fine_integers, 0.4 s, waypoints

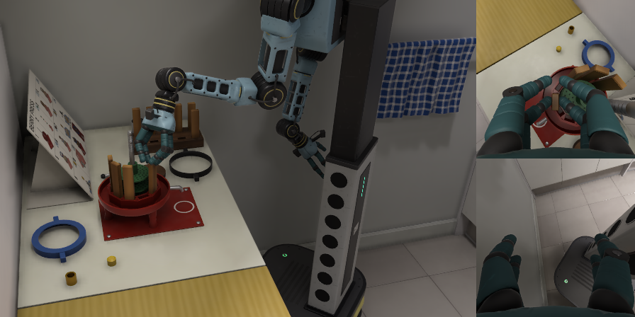R 44 -188 700, -51 -47 -72, -56 82 -13, 112, tips 19 -66 131, 19 66 131, -19 66 131, -19 -66 131. L 277 568 1033, -6 57 -82, 99 16 4, 9, tips 19 12 131, 19 -13 131, -19 -12 131, -19 12 130. Base. Camera -548 1636 1857, 40 -76 -52, -88 -48 3
4448,-18850,69953,6554,-23273,4381,11170,1857,-6587,13115,1857,6572,13121,-1857,6571,13121,-1857,-6572,13120,27723,56756,103279,-17055,-20252,-5764,895,1857,1231,13130,1857,-1284,13090,-1857,-1188,13051,-1857,1157,13028,0,0,0

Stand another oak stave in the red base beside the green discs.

4455,-18846,69952,6551,-23272,4388,11170,1857,-6583,13116,1857,6567,13123,-1857,6567,13123,-1857,-6567,13123,27462,55824,107418,-17210,-20069,-5890,2122,1857,1942,13132,1857,-1795,13091,-1857,-1887,13078,-1857,1872,13098,12,-3,-3
